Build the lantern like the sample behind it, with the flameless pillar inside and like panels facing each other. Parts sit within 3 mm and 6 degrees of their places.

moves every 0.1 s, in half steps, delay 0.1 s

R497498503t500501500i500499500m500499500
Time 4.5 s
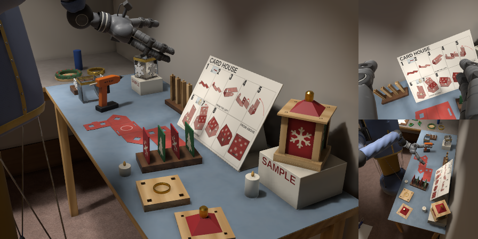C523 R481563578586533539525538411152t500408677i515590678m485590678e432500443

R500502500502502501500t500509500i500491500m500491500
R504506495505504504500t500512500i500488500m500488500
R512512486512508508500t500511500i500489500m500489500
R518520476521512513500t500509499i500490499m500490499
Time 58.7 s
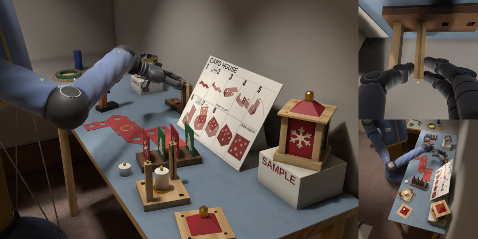C523 R500628655582547531465500594013t500483676i515519678m485519678e419596511

R500498500e518438500
Re517440502
R499496502e513448506
R499492502e507470504
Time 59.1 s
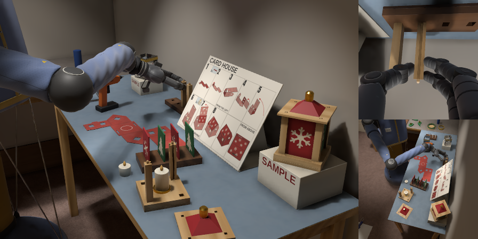C523 R500628655582547531465499594013t500483676i515519678m485519678e423583511

R498482499e501490498
R498466496e498498496
R496444489500502500500e499496492
R493422481e498492490
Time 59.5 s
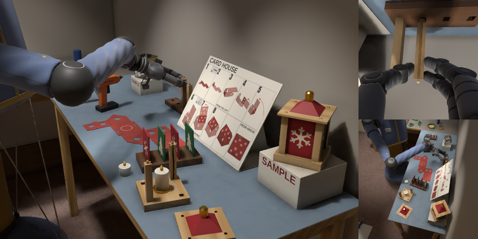C523 R500623654582548531465499594013t500483676i515519678m485519678e424578511

R489404470e498484485
R489390461499502502500e502476483
R488390450499504502500e503464479
R490406435e494460468
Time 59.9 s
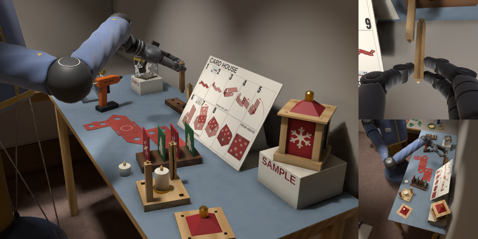C523 R497600644582548530466499594013t500483676i515519678m485519678e424573507

R490432420500504500500e482466442
R493454401500506500500
R495476387
R495490378500506500500
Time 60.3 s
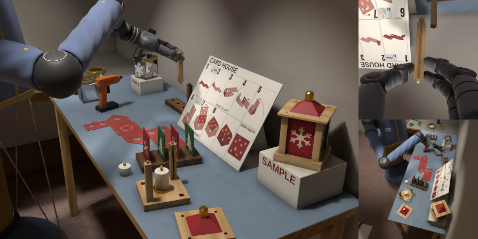C523 R496590627583548528468499595013t500483676i515519678m485519678e421568497

R493498377500506500500
R493498377497506500500
R496498377497506500500e428508394
R496498377e417510395
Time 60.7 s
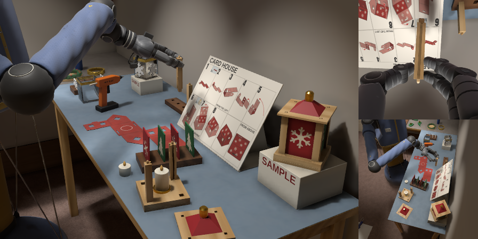C523 R495589600584548525472500596013t500483676i515519678m485519678e408570475

R495498376500504500500e411516398
R493498377500506500500e412518407
R495498378500506500500e408518414
R498498378500504500500e401516419
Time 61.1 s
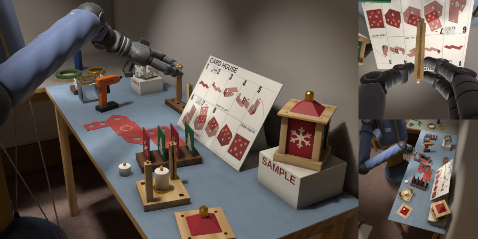C523 R494589573585548522476499597013t500483676i515519678m485519678e391571454

R496498377500504500500e397516420
R495498376500504500500e398514429
R495498376498506499500e399512436
R496496377t500509497i500490496e398508440
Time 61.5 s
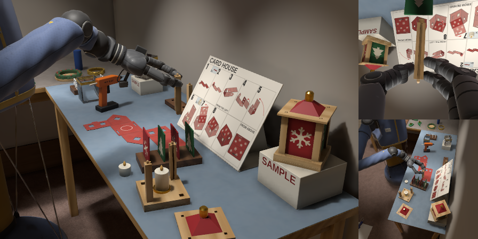C523 R493589545586548519479499598013t500483676i515519678m485519678e370574438

R497496375501504498500e396506446
R496498377501506498500
R496502380
R498512387498504499500
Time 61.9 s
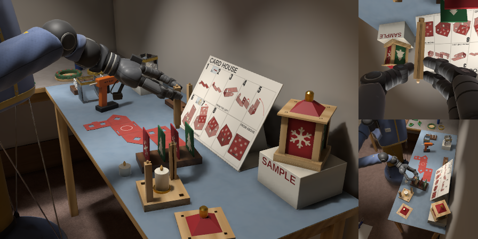C523 R493589518587547516482500598013t500483676i515518677m485519678e350574426

R499530398498504499500
R501554413500504500500e432524483
R505576427500504500500e441532488
R508594443e449546495
